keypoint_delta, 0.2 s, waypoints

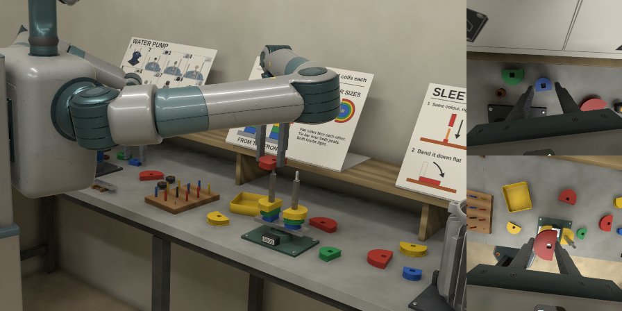R 119 492 1603, 0 100 0, 78 0 -62, 53. L -312 676 2163, 4 100 8, 89 0 -45, 56. Base. Camera 707, 1 29 96, 100 -5 0

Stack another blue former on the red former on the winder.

R500521501508500494493500506 L500515500500501500500501500 B500500500
